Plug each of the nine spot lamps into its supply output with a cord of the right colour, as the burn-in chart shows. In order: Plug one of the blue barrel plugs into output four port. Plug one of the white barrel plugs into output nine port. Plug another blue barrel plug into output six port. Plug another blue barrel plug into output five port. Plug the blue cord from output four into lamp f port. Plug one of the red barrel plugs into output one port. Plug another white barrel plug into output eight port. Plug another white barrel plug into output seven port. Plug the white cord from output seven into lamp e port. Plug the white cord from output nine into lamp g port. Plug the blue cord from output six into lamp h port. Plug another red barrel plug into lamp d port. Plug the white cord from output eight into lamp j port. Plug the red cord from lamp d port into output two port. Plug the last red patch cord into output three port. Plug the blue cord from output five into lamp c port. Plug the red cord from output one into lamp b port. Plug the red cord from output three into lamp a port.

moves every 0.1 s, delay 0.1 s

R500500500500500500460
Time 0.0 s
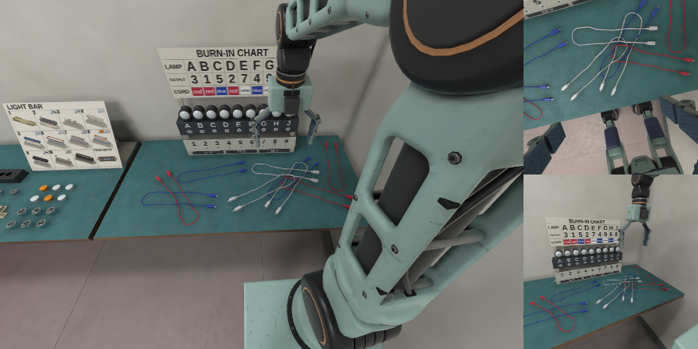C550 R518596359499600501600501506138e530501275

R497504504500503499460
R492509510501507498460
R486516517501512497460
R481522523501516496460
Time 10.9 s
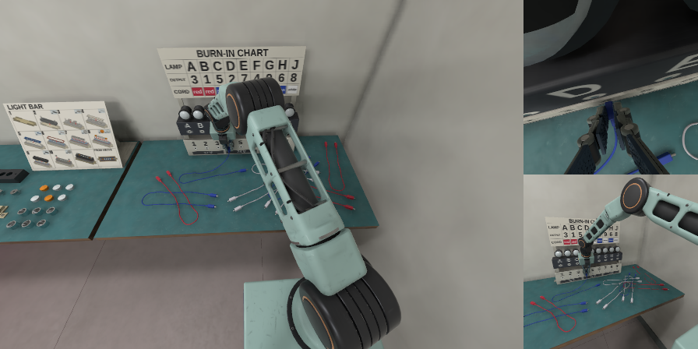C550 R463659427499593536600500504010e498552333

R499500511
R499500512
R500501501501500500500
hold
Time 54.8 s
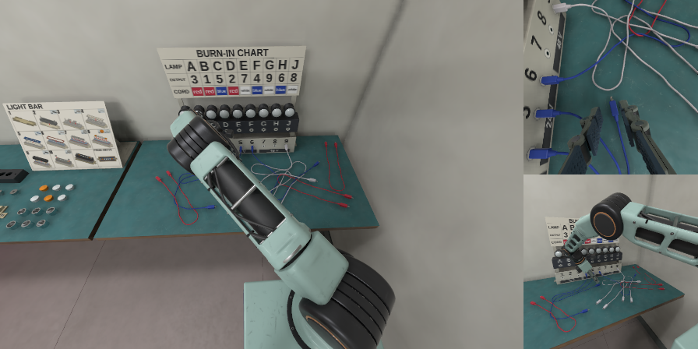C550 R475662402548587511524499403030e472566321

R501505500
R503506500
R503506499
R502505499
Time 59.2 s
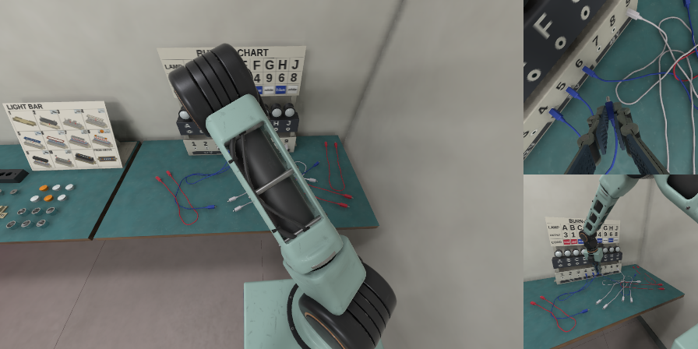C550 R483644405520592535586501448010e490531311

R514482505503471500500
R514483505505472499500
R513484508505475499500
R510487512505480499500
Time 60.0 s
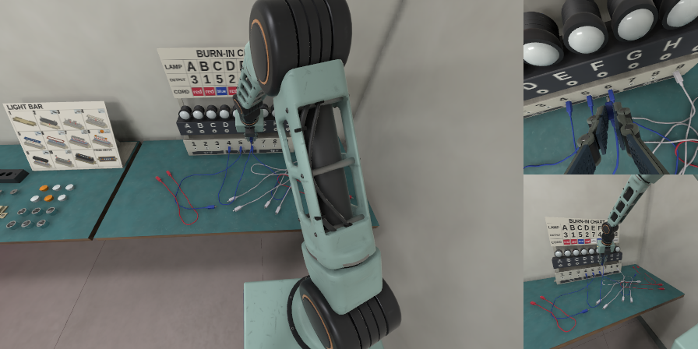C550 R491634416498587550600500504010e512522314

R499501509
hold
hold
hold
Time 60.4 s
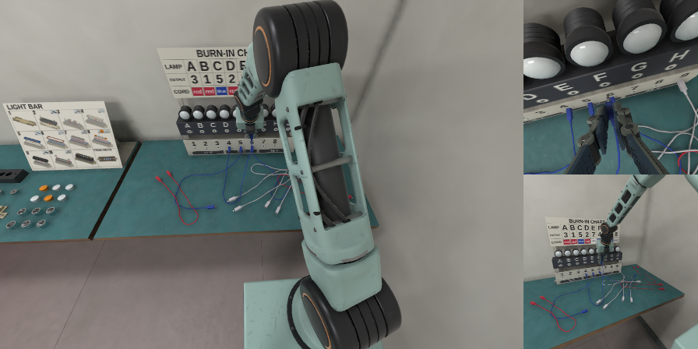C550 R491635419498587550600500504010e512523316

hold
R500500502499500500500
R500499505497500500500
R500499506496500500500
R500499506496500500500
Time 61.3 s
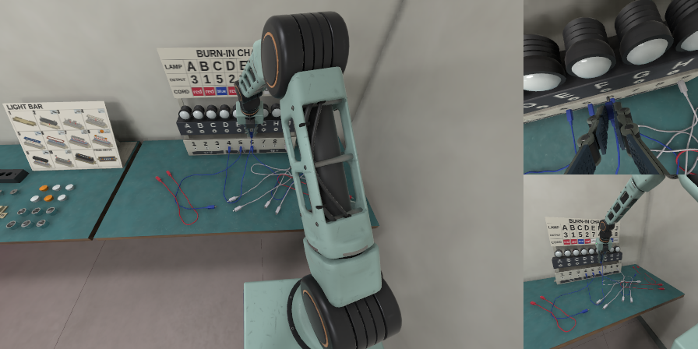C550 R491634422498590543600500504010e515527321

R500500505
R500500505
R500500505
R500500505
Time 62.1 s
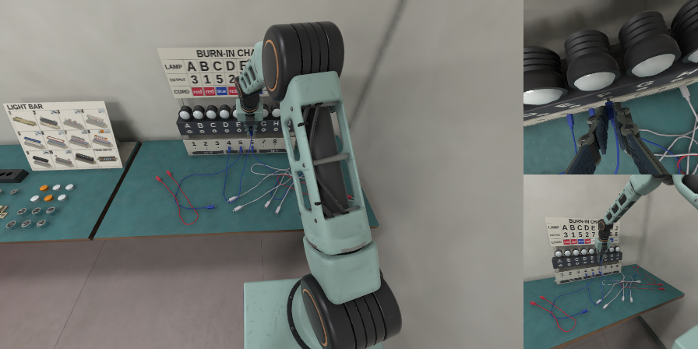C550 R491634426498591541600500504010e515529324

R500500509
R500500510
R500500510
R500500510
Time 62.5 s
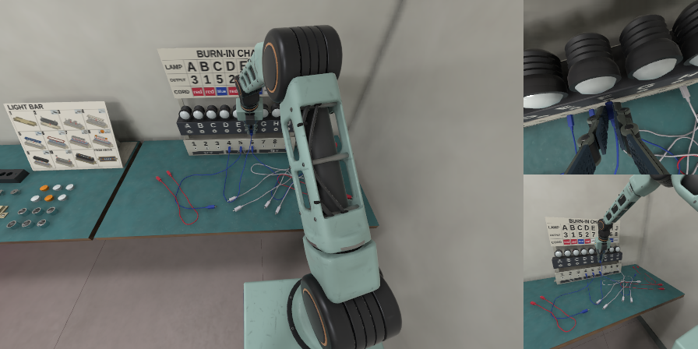C550 R491634427498591541600500504010e515531325

R500499509
R500499511
R500500512
R500501501501500500500
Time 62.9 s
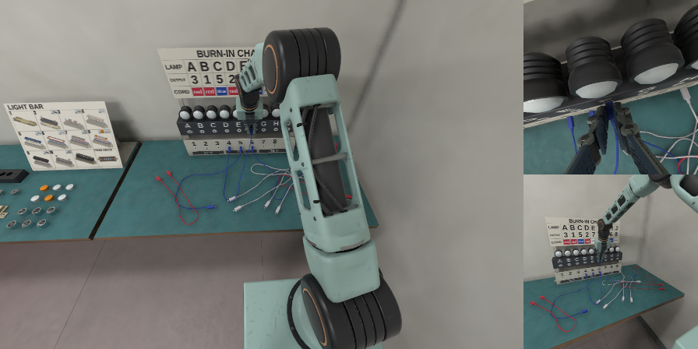C550 R491634428498592540600500504010e515531326

hold
hold
hold
hold
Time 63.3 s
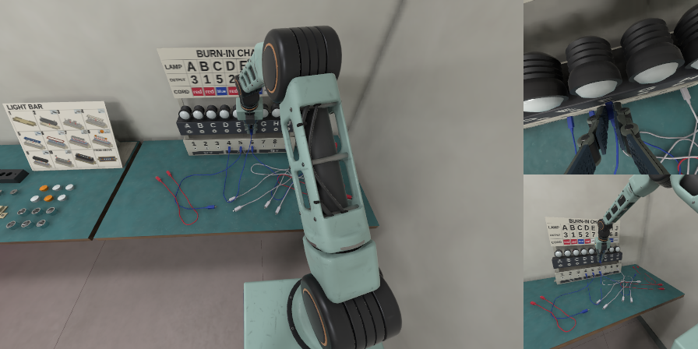C550 R491634427498591541600500504010e515530325

R500500502
R501500501502500500500
R501499500
R501499499
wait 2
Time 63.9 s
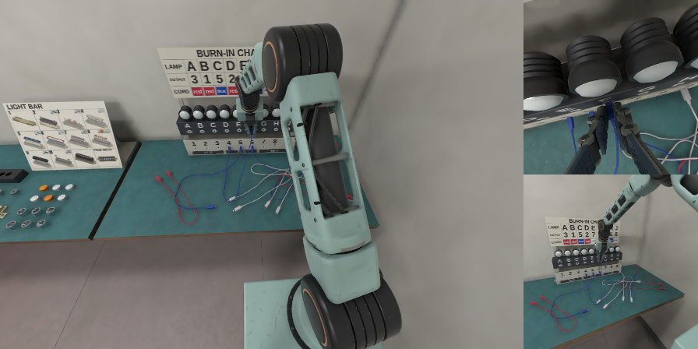C550 R491634427498591542600500504010e515530323

hold
R501499499500500500519
hold
hold
hold
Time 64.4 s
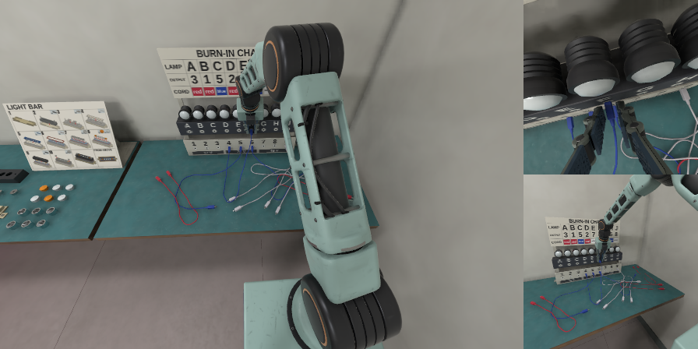C550 R491634427498591542600500504030e515529323

hold
hold
R499498498
R499491494
R497485489500499500500
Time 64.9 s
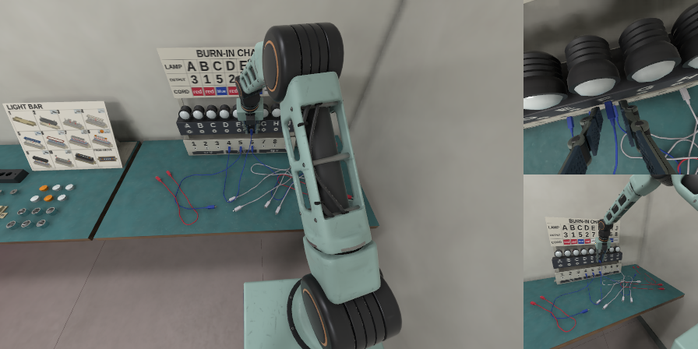C550 R491633426498591542600500504030e515528322

R489482483500497500500
R477486480500495500500
R463497481499492500500
R452507483499489500500
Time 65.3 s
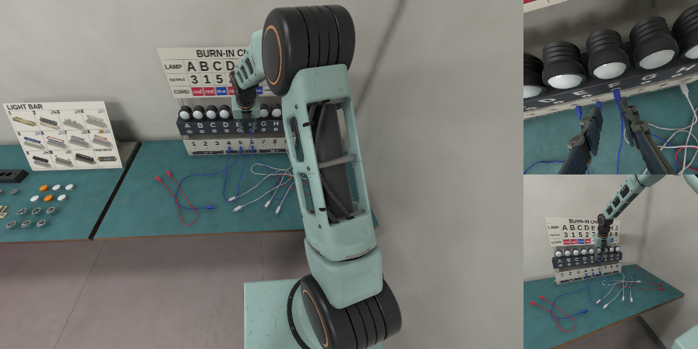C550 R484627419496590542600500510030e514523317

R447514485500488501500
R445515485500488501500
R445515485500488501500
R444516485501488501500
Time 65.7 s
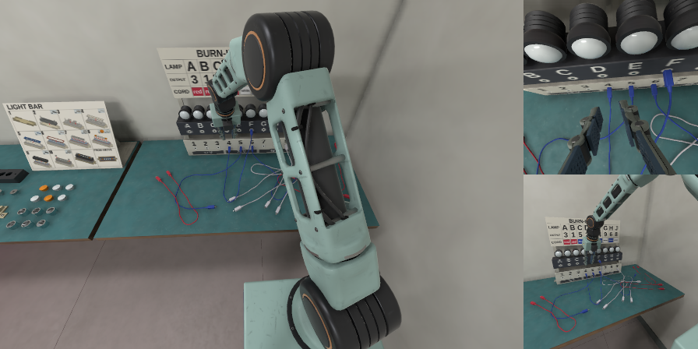C550 R461632412488591540596501527030e506527318

R445516486501488501500
R446516485501488501500
R445515486502488501500
R445515486502488502500
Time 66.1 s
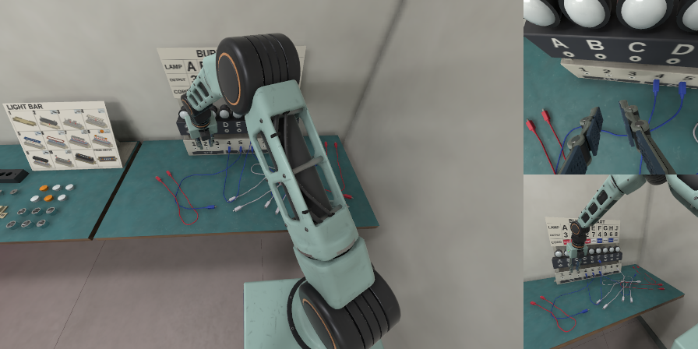C550 R437639406480590539590501544030e496534319

R446516485502488502500
R448516486503488501500
R449515486503488501500
R453516488502490502500
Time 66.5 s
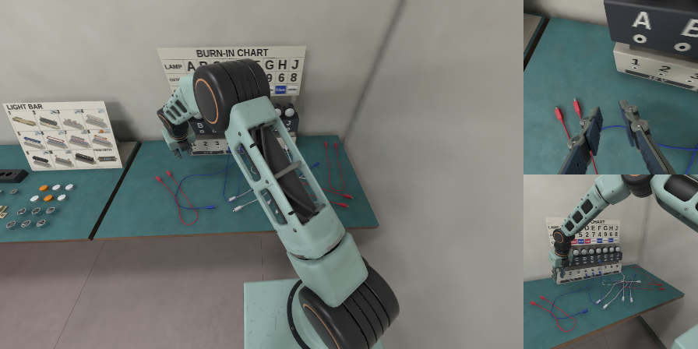C550 R414646400472588537581501559030e487543320

R461518490502492502500
R470521492502493501500
R481523495502495501500
R490523497
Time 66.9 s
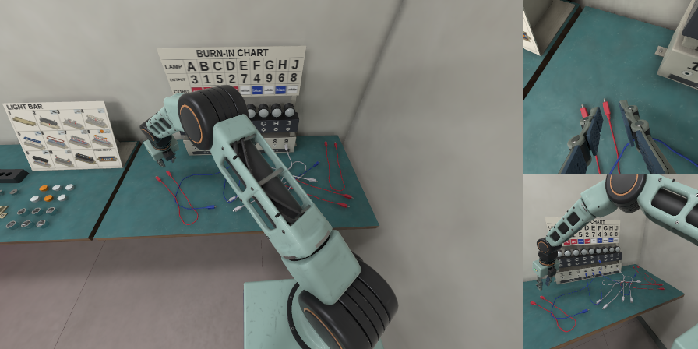C550 R398654396467587536573500568030e480553322

R496520499
R499514500
R500507500
hold
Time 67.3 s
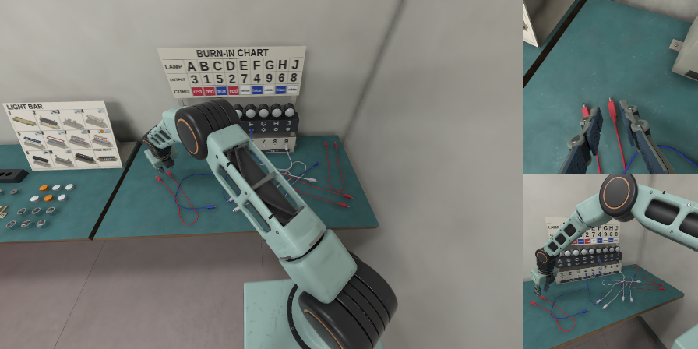C550 R397662396466587536573500569030e478557322

hold
hold
hold
R500502500
R500505501
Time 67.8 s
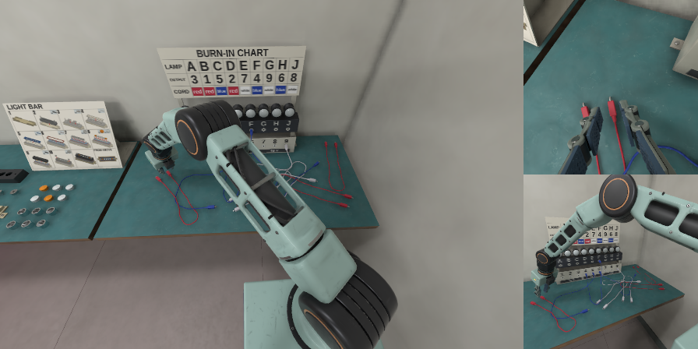C550 R396662396466587536573500569030e478557322

R499506501
R499505501
R499505501500501500500
R498505501
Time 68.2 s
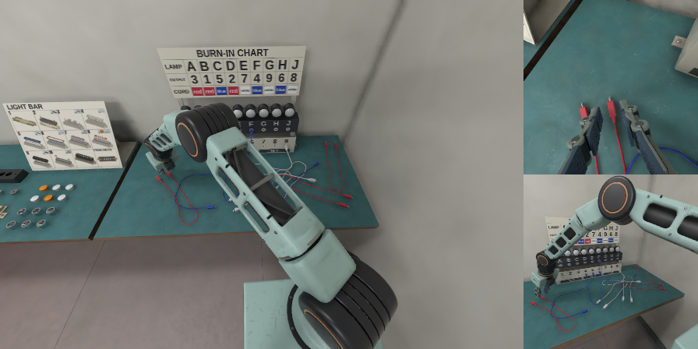C550 R396665396466587536573500568030e477559322

R498505501500501500500
R499505501
R499505501
R499505501
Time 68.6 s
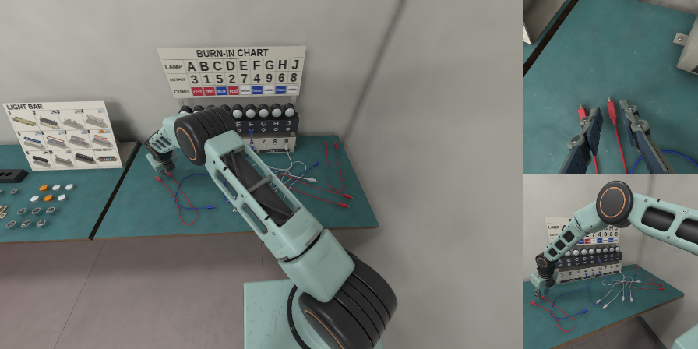C550 R395667397466587537574500568030e476561323

R500505501
R500505500
R500504500
R500504500
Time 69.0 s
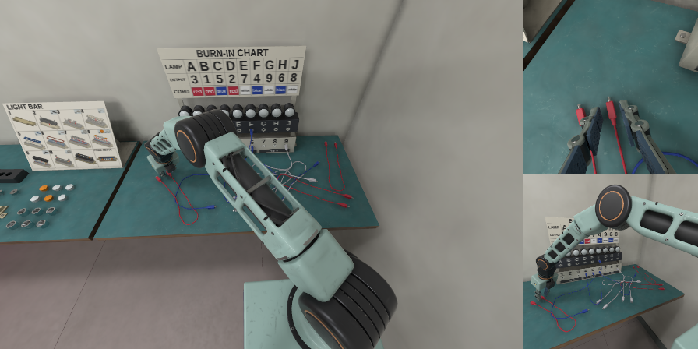C550 R395669397466587537573500568030e476562323

R500504501
R499504502
R499503502
R499503501
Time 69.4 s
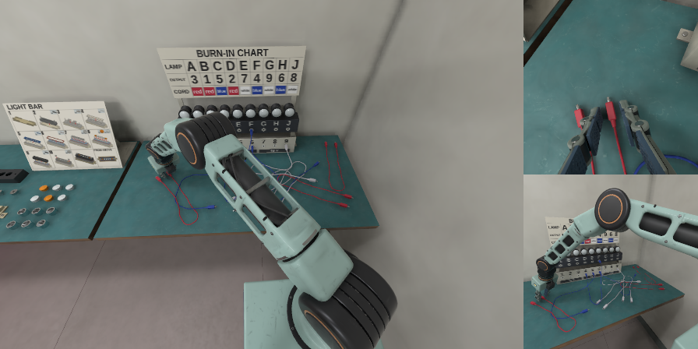C550 R395671397466587537573500568030e475564323

R499503502
R500500500
hold
hold
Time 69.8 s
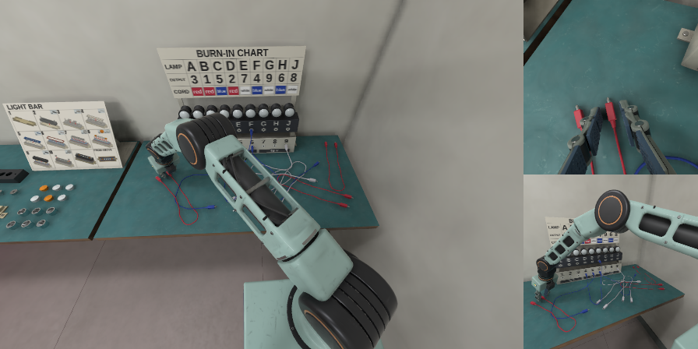C550 R395671397466587537573500568030e475564323

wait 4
R500499500500501500480
hold
hold
hold
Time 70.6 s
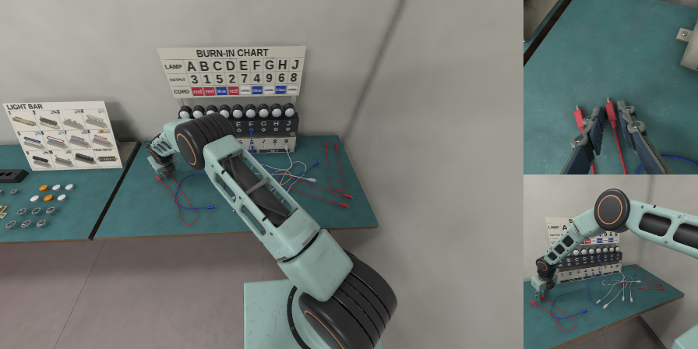C550 R395670397467587537574500567012e475564323

R500500500500500500497
hold
hold
R500490500
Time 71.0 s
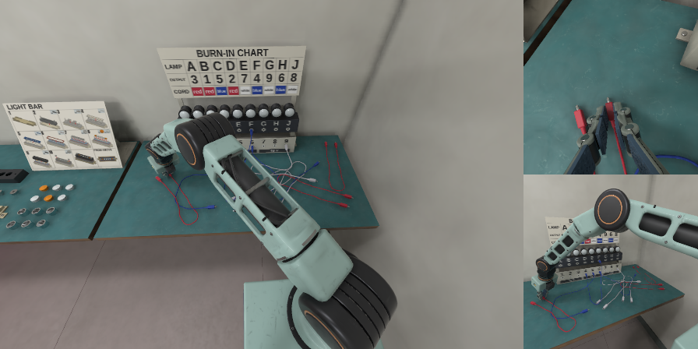C550 R395670397467587537574500567011e475564323

R501480500500501500494
R507470503500505500494
R515467505499511499494
R524473509498519499500
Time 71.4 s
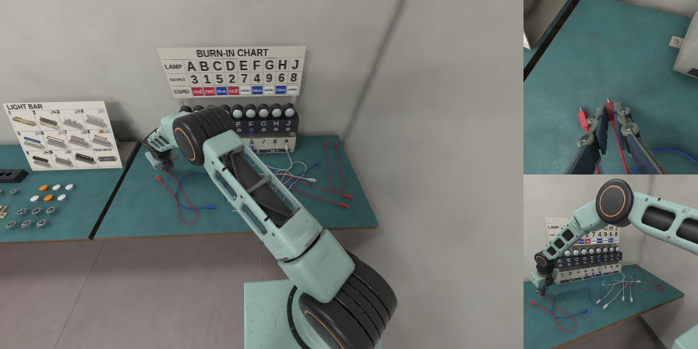C550 R397661398468587539578500563011e476556320

R532484512498525498500
R535493513499528499500
R535498513501527499500
R531502516502524499500
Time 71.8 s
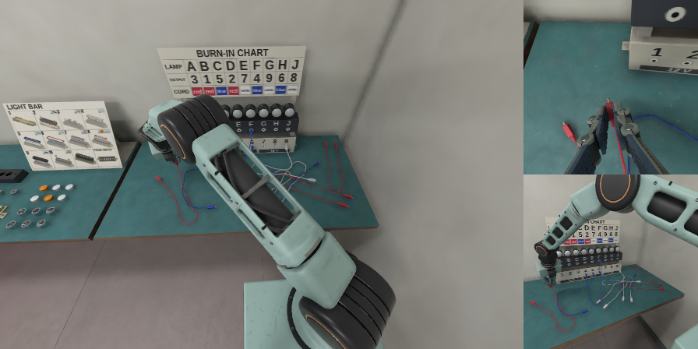C550 R411655403484588545595501531010e473551314

R526506520503521500500
R517510524502514500500
R509511525502508500500
R504509523
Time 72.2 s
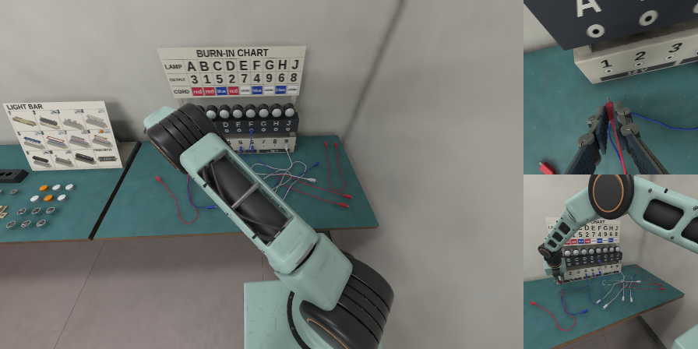C550 R420657410496587549600500507010e470556314

R500506516
R499503509
hold
hold
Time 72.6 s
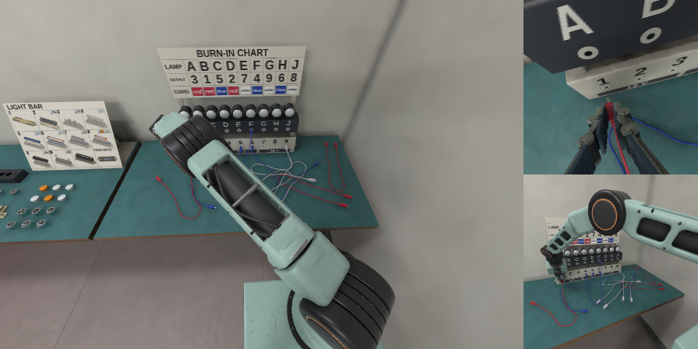C550 R421660418498586550600500504010e471564319

hold
hold
R500500502
R501499504
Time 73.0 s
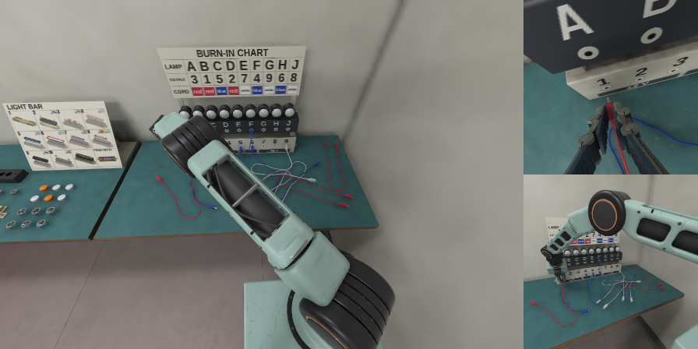C550 R421660418498586550600500504010e471564319

R501499506
R501499506499500500500
R501500506
R500500505
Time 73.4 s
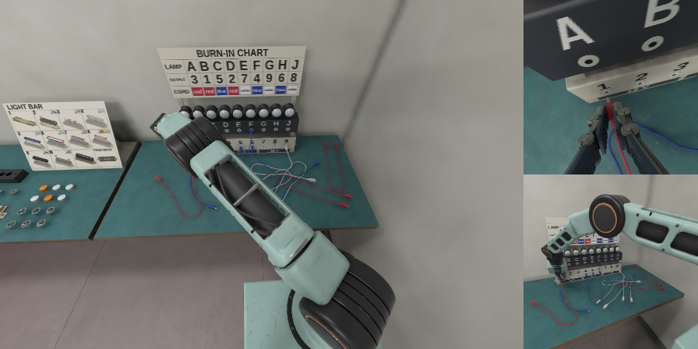C550 R421659420498587550600500504010e472566321

R499500504
R499500505
R500500505
R500500505
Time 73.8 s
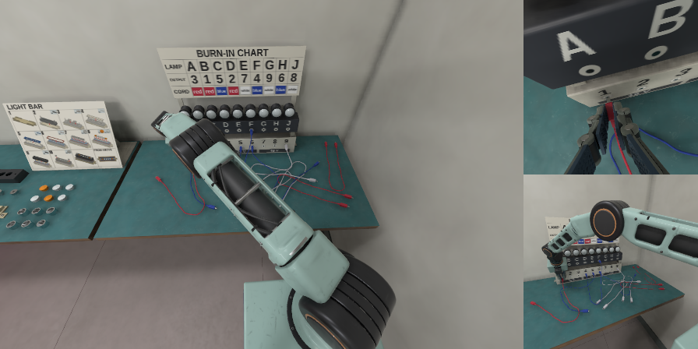C550 R421659422498587549600500504010e472569322

R500500506
R500500507501500500500
R500500508
R499500509
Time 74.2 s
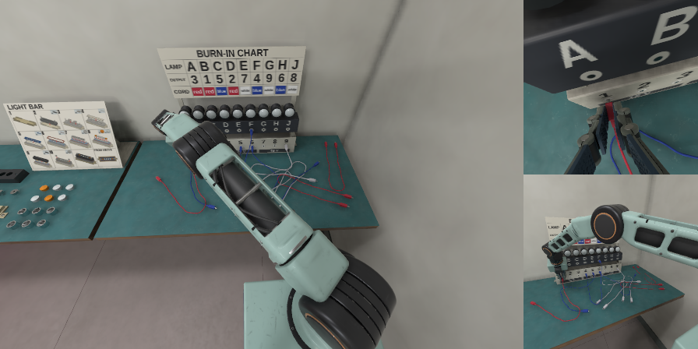C550 R421659423498587549600500504010e472571323

R499500510
R499500511
R500500510
R500500510
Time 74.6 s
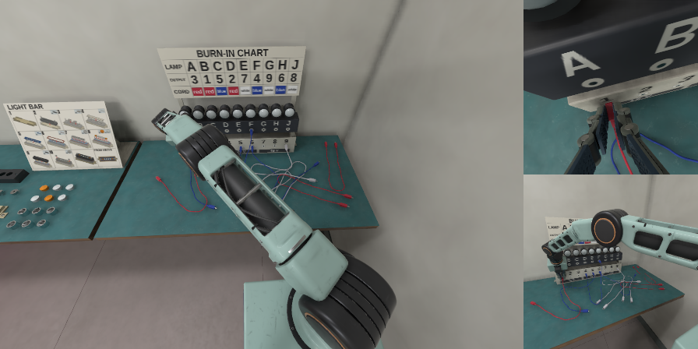C550 R421659425499587549600500504010e473573324

R500500511
R500502501500500500500
R500501501501500500500
hold
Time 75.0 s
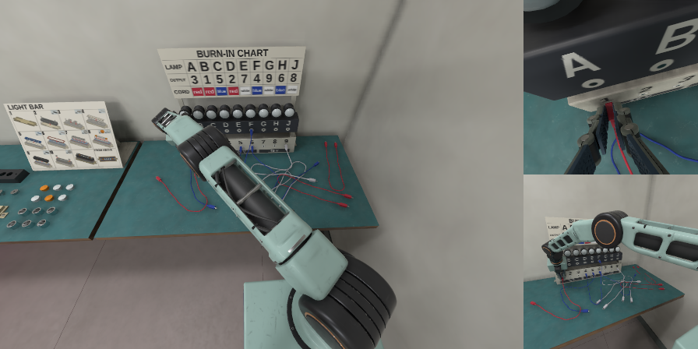C550 R421659424499588548600500504010e473572324

hold
hold
hold
R501500500502499501500
R501500499
